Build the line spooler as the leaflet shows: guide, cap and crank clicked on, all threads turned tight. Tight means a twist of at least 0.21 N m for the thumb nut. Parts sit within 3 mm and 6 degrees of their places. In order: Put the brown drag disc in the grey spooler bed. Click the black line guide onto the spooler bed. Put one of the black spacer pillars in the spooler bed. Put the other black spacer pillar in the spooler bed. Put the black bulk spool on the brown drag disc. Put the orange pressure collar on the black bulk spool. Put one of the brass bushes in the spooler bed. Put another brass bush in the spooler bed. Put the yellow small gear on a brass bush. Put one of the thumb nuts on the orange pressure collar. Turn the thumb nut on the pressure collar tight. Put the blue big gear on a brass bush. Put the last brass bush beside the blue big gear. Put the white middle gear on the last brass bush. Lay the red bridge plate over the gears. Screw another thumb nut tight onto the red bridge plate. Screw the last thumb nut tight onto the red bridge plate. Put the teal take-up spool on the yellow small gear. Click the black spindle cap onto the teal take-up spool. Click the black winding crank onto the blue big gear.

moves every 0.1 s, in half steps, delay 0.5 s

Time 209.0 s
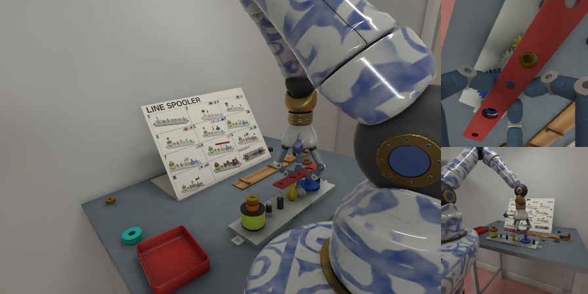C520 R547580399500600499435501576027t500470631i516510630m486509631e511461353

R500490500
R500492500
hold
hold
hold
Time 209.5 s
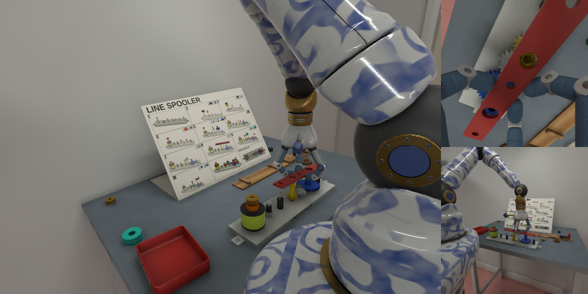C520 R547580399500600499435501576027t500470631i516509630m486509631e511461353

R502500501499500502500
R502500501497502505500
R501502503496502507500
R501504503
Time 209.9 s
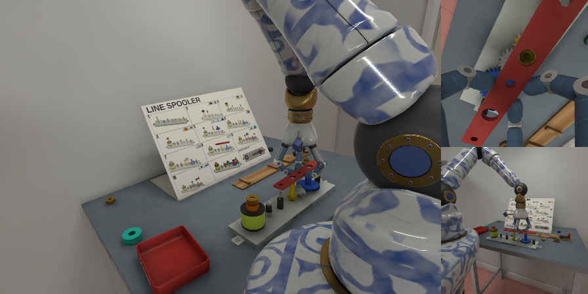C520 R547578399500600499435501576028t500469632i516509631m486508631e511461352

R500504500i500497498m502495498
R498504499
R500504500
hold
R500502500
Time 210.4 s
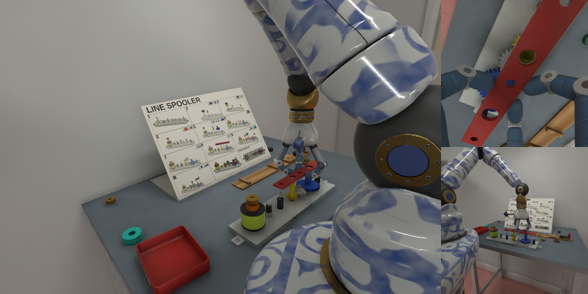C520 R547579399497600497436500577028t500469632i516509631m486508631e512461353

hold
hold
hold
R500498500501500498500
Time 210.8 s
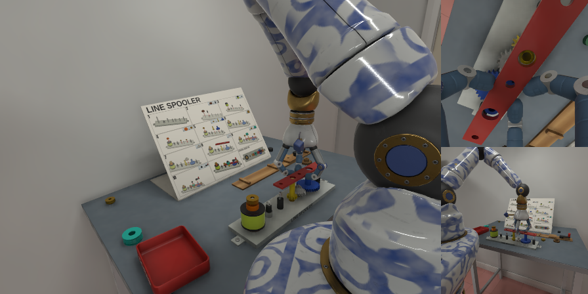C520 R547580399497600497436500577027t500469632i516509630m487508631e512462354

R500500500504502493500
R500500500504502493500
R500502500
R500504500499500497500
R500506500
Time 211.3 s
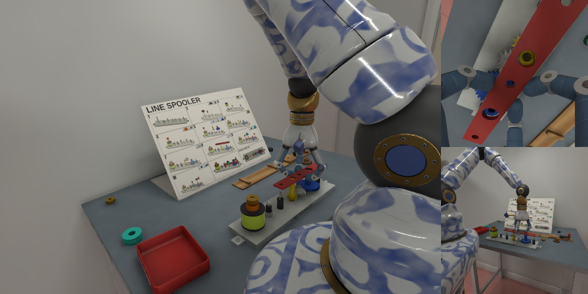C520 R547580399497600497436500577027t500469632i516509630m487508631e512462354

hold
R500504500
hold
hold
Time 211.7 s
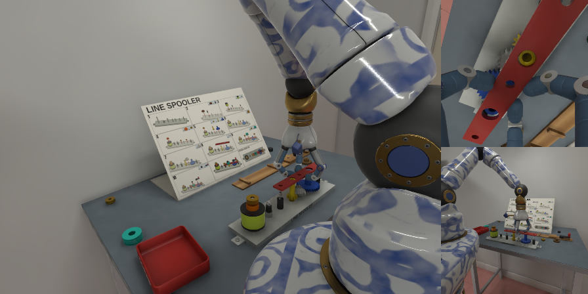C520 R547580399500600499437501577027t500469632i516509630m487508631e511462353

hold
R500500500
R498504499499500502500
R499506497498498503500
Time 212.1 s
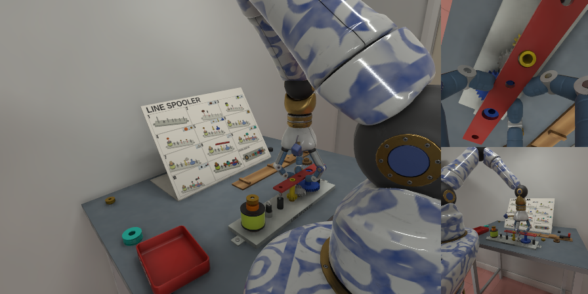C520 R547582400501600498437502577027t500469632i516509630m487508631e510463354

R501506498
R500504500
R500504500
R500506500
R500508500
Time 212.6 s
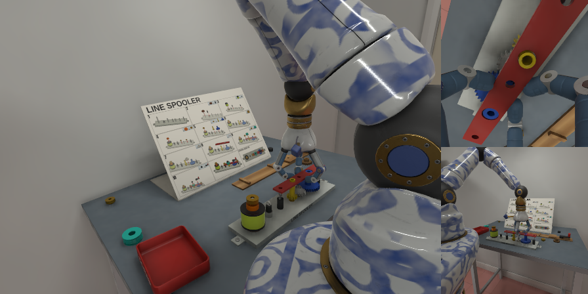C520 R547582399501600498437502577027t500469632i516509630m487508631e510463354

R500510500
R500510500
R500510500
R500508500
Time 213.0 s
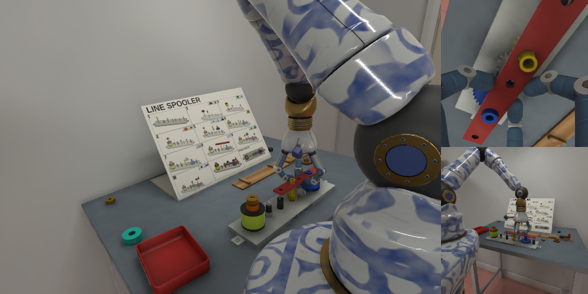C520 R547583399500600498436502577027t500469632i516509630m487508631e511463355

R500506500
R500504500
R500502500
hold
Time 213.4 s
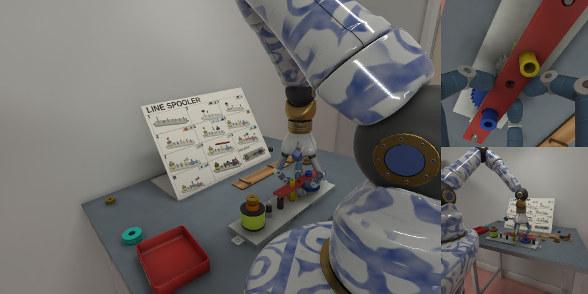C520 R547586399499600498436502577027t500469632i516509630m487508631e511464357

R500500500
hold
hold
Rt500503499i500499500m501497499
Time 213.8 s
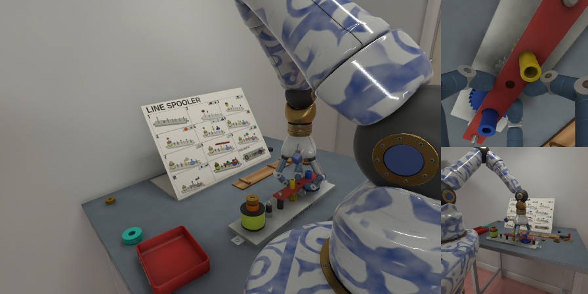C520 R547587399500600497436502577027t500469632i516509630m487508631e511465358

Rt500501500i499500500m501500500
Rt500499500i501500500m499500500
Rt500499502i502501500m498501500
Rt500498504i503501500m497501500
Ri503501500m497501500
Rt500498503
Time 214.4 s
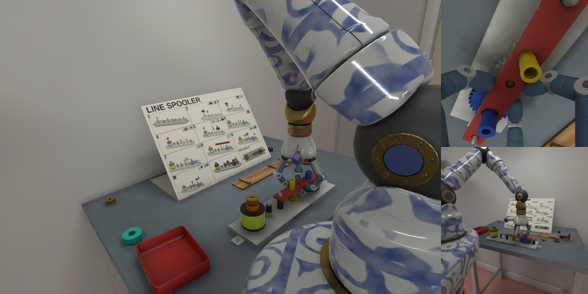C520 R547587399500600498436502577028t500469632i516509630m487509631e511465358

Rt500500501i502501500m498501500
Rt500501498i506504501m493504500
Ri507504502m491505501
Rt500502497m492504501
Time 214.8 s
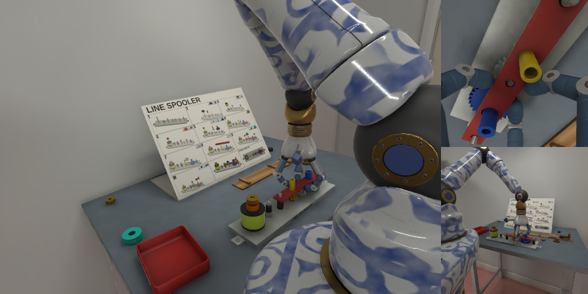C520 R547587399500600498436502577031t500467635i518510630m485510632e511465358

Rt500502497i503502501
R500488500
R500466500
R504448509e497480473
R509436528503498499500t500501500e500484479
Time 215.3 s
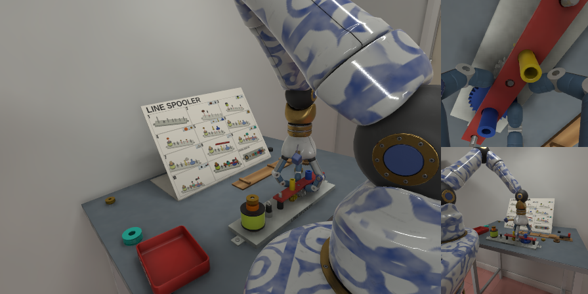C520 R547587399500600498436502577041t500467635i524513631m478513632e511465358

R520448555e503502506
R528476580501498498500t500501500i497498499m503498499
R533500597500496500500i498499500m502499500
R533512604502496501500t500499500i499500500
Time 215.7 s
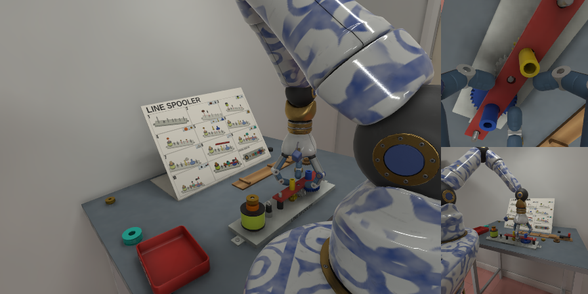C520 R547584399499600498436502577045t500468632i526515632m474515632e511464356

R533522597503496499500t500502499i497498499m503498499
R529536587t500503500i500500501m500499500e524566564
R521546569504498500500t500501500i498499499m502498499e521560553
R513550542t500501501i501501501m499501501e516546537
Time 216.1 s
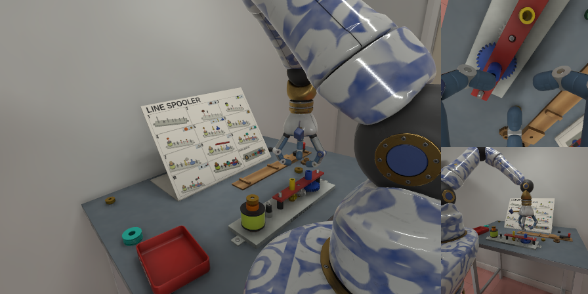C520 R551575410500600499435501576044t500469632i526515632m474515632e512464357

R506538517504498500500
R502520505
hold
hold
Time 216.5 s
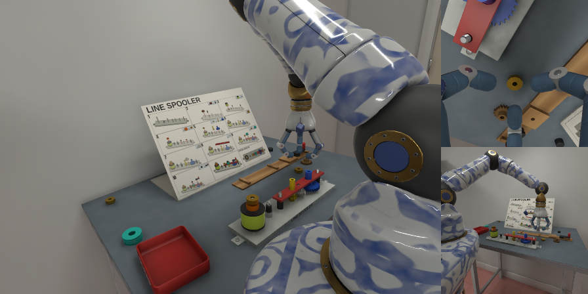C520 R557579430500600498433501574039t500471632i523513632m477513632e517476372

hold
R500518500500494500500
R497536501500490500500t500501500m500499500
R499544502500492500500t500503499i497498499m503498499
